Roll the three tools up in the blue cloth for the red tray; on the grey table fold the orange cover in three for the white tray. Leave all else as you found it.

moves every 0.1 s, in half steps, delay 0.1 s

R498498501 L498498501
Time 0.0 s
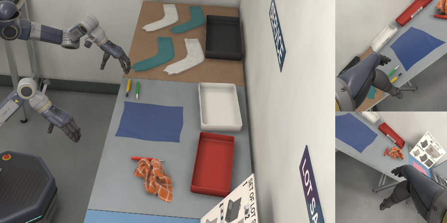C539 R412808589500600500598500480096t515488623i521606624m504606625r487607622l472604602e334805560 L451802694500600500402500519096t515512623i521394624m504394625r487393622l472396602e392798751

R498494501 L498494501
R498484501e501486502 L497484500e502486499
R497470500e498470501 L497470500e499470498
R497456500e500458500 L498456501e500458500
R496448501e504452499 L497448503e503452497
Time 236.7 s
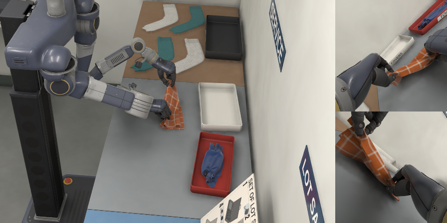C539 R513838653548588497588452498000t515538625i516554626m506544571r490540562l479539556e484770589 L515819690523597497407523527000t516460623i516444624m507455563r490457556l478458551e416813680

Rm500500497r500500497
Rm500500497r500500497l500500498
Rt502519493i504482493m500500497l500500498
Rt502521492i504481492m500500497r500501497l500501498 Lt500488495
R499496498i504480492m500500497 L499496498
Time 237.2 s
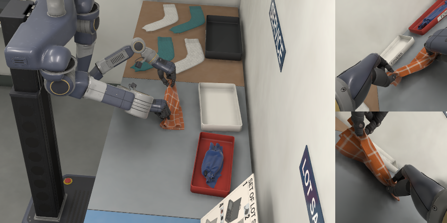C539 R513838653548588497588452498000t515538625i516553626m506544566r490540558l479539553e484770589 L515819690523597497407523527000t516460623i516444624m507455563r490457556l478458551e416813680

R500490497498498501500l500501499 L500494500t500488496
R502480496498496504500m500501498r500501499l500501499e511478491 L501494502500500497500
R506468495498494507500 L503492503
R508458494496492508500r499501499l500501499 L505490506500498497500
R513450494496490511500m500501499r499501499 L509488508500498497500
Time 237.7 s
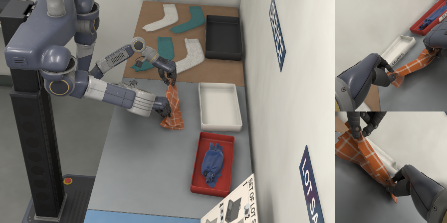C539 R514832652544590497590456503000t515538625i516553626m506545563r490541557l478541551e487764585 L517817691525597498407525526000t516460623i516444624m507455563r490457556l478458551e417813683

R517446496495488512500r499502499e517446467 L515486508500498497500i502513496
R526442499496490511500 L523482512502498496500
R534440503498490513500 L529480515502500496500i502513495e520494585
R538440505498490513500 L533476517500500494500i502513495
R538442505498492510500 L533476517t500487495
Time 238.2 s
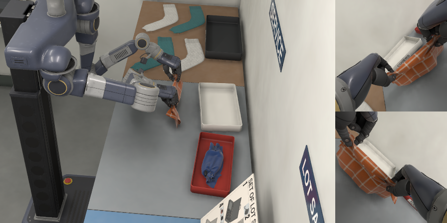C539 R522816653533594498594467513000t515538625i516554626m506545562r490543556l478542551e490750577 L524812695528596499407528525000t516461623i516444625m507455563r490457556l478458551e421812701

R528454502499494508500e503466485 L525480511i502513495
R518470500e502472490 L516486507500500497500
R509486498501498502500 L508492504
hold
hold
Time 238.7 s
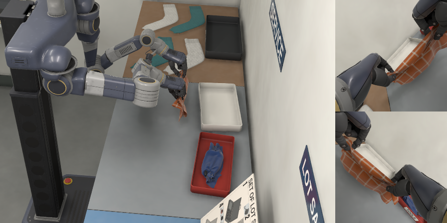C539 R526809654529596499594471517000t515538625i516554626m506545562r490543556l478542551e490744574 L529809697530596498408529526000t516461623i516444625m507455563r490457556l478458551e425810709

R497500497
hold
hold
hold
hold
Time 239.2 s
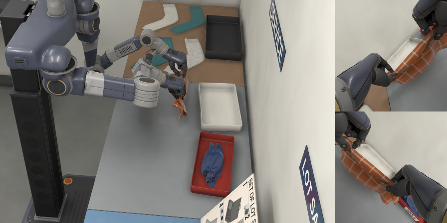C539 R526809654529596499594471517000t515538625i516554626m506545562r490543556l478542551e490744574 L529809697530595498408529526000t516461623i516444625m507455563r490457556l478458551e425810709

hold
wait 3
R532492504499498493500 L528492508500498494500
R567484514497494487500 L560482515501496489500
R581484515497492484500e502494514 L575482518501496486500
R583488514498494486500e502492514 L577486516500496484500
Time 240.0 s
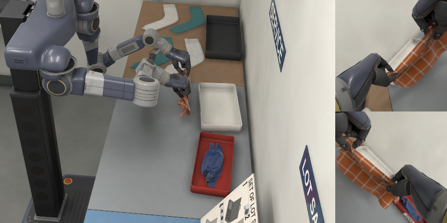C539 R536807656535594498592466520000t515538625i516554626m506545562r490543556l478542551e491743576 L537807699534594499409534524000t516461623i516444625m507455563r490457556l478458551e432807716

R582492510498494486500e501498517 L577490514500496484500
R582494507500496484500e501508523 L579494509500496484500
R584498503500496484500e500514521 L579496507500496484500
R584502503500496484500e499518527 L579500507500496484500
R584504503498496486500e497518531 L580502505500496484500
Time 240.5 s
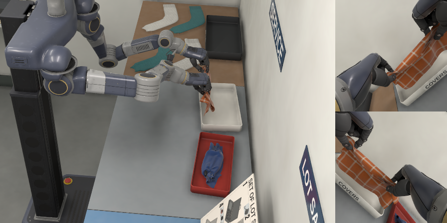C539 R560805659546589499586455525000t515538625i516554626m506545562r490543556l478542551e491745582 L560805702546589500413545521000t516461623i516444625m507455563r490457556l478458551e445801722

R582504504498496486500e497522539 L580502505500498484500
R581510502500496484500e495528546 L579508507500498484500
R575518502500498484500 L573514506500496484500
R565532500500498484500 L562530502500498487500
R548546498 L547544500501500489500
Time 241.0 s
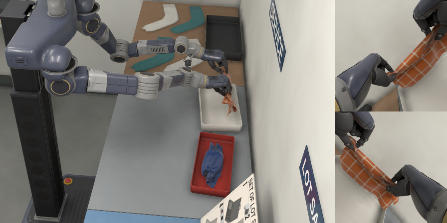C539 R583808661557582500579445527000t515538625i516554626m506545562r490543556l478542551e488753595 L582808703557582500419556519000t516460623i516444625m507455563r490457556l478458551e457794723

R519554497500500497500 L520554502500500497500
R492556496500500506500 L493558501501498507500
R471556496500500516500 L472556500500498516500
R458552494500500521500 L458552496500500521500
R454548495499500524500 L456546498501500526500
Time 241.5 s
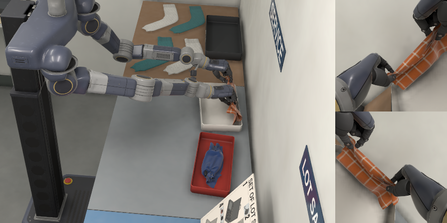C539 R584823661552585500582450528000t515538625i516554626m506545562r490543556l478542551e485761600 L583823704552585500416551518000t516460623i516444625m507455563r490457556l478458551e457796721

R456542495499500527500 L457542499502500527500
R461538497500500528500e500502497 L460538500500500528500e499496508
R462534495499500527500 L462534498500500528500e503492510
R465526498499500527500 L466526500501500526500
R468520496499500524500 L469522500499500524500
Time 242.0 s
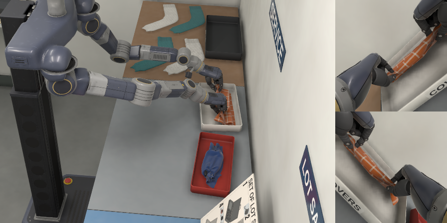C539 R572835661529596500592472528000t515538625i516554626m506545562r490543556l478542551e485762598 L572835704529596501406529518000t516461623i516444625m507455563r490457556l478458551e455796722

R475512498500500518500 L476512499500500518500
R482506497501500510500 L486506499500500513500
R490502498501500504500
R495500497 L496498498
hold
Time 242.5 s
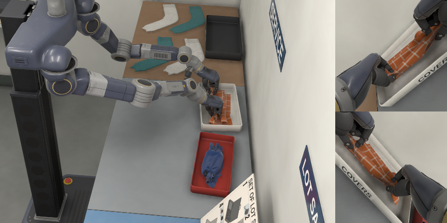C539 R568838661518598500594483528000t515538625i516553626m506545562r490543556l478542551e485763597 L567838704517598500403517518000t516461623i516444625m507455563r490457556l478458551e456795723

L497498500
R496498498498500501500
R490500498498500504500 L496498498501500504500
R485498497501500507500t501520493 L493498498501500507500
R486498496501500507500t501513495i502488495m500499503r500499502l500499501 L493498498t500493497i501507497m500500502r500501502l500501501
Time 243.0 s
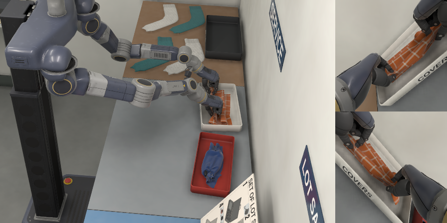C539 R567838661516599500595485528000t515538625i516553626m506545562r490543556l478542551e486762597 L567838704515599500403515518000t516461623i516444625m507455563r490457556l478458551e457794723

R489496496500500506500t500498498i500503499m500499506r500499504l501498506 L493498498500502503500t499505500i500496500m500500504r500502507l501502506
R490494498t500489499i499514499m500497509r501497507l501498505 L494496500t499513501i499488501m500503508r500502506l501502505
R492494496501500504500t500487499i499515499m500499505r500498508 L496494498501500502500t499515501i499487501m499501509
R493494498t499488500i499514500m500500502r500499505l500500502 Lt499511501r500500502l500500502
R493492498500500503500t499495500i499505500m500500502r500501503l500500502 L496494495t500504500i500497500r500500502l500500502
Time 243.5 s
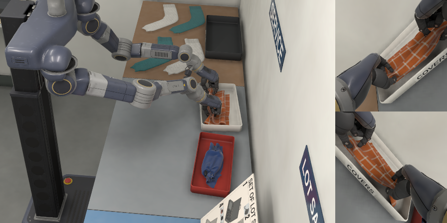C539 R564837660511599500596490528012t516528624i516566625m506543571r490540564l479539556e486762595 L566837704513599501403513519013t515473624i515433626m506457572r490459562l479461556e457794724

R492488499500500503500m500500502r500500502 L495490497498500501500m500500502
R492482499500500503500m500500502r500500501l500500502 L493486498m500500501r500500502l500500502
R490472498m500500502 L492472499501500502500r500500502
R487462498 L489460499501500504500
R485450497501500502500m500501502l501500501e511468475 L486446499l501500501
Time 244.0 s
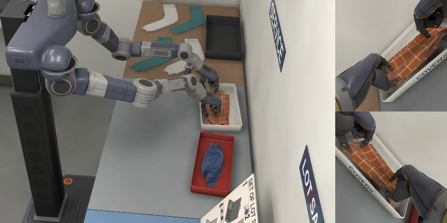C539 R563833660509600499596492528016t515525624i515569625m506543573r490540566l478539559e487759592 L564833703511599500402511519016t515475624i516431626m506457574r490459565l478461559e457793725

R480438498501500504500 L479438500500500506500r500500501
R471430496500500506500 L469430500499500508500e505480522
R462426495500500506500t500495500i500505500 L460426500499500508500t500505500i500495500e502478524
R447434490t500492500i500507500 L447434506501500507500t500508500i500492500
R433444483 L432442513
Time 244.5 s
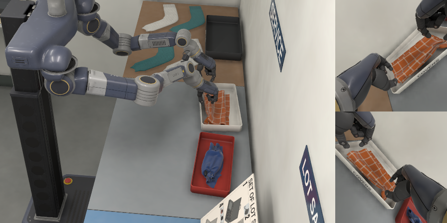C539 R555815660506600500596495528020t514523624i515571625m507544575r490540566l479539559e490748582 L556815704506600500402506519019t515477624i516429626m506456574r490459566l479461560e456790730

R422456477 L420456518500500500500
R421466475500500500500e498476452 L419468522500500497500
R435478479500498497500e497478463 L433478517
R456488485e498492479 L455486512
R479494491e499496493 L478494505
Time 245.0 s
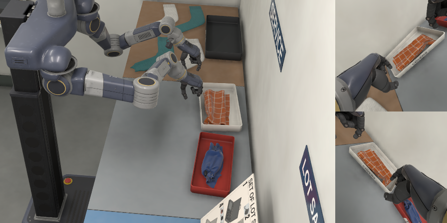C539 R537806655508600500596493528028t514517624i515576625m507544575r490540566l479539559e490742570 L538806709507600501402507518028t515483624i516424626m506456574r490459566l479461560e443795732

hold
L499500498500500500500
hold
hold
hold
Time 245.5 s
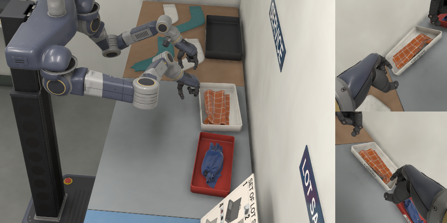C539 R536806654507600500596494528028t514517624i515576625m507544575r490540566l479539559e490742570 L536806710507600500402507518028t515483624i516424626m506456574r490459566l479461560e443795732

R496498498
hold
hold
hold
hold
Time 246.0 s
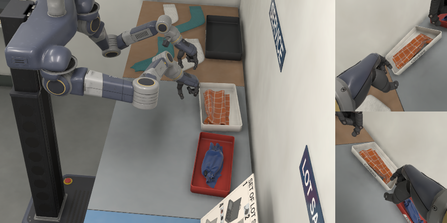C539 R536806654507600500596494529028t514517624i515576625m507544575r490540566l479539559e490742570 L536806710507600500402507518028t515483624i516424626m506456574r490459566l479461560e443795732

hold
hold
hold
hold
hold
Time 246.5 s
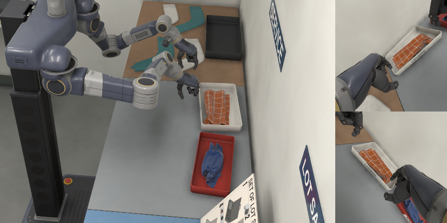C539 R536806654507600500596494529028t514517624i515576625m507544575r490540566l479539559e490742570 L536806710507600500402507518028t515483624i516424626m506456574r490459566l479461560e443795732

done
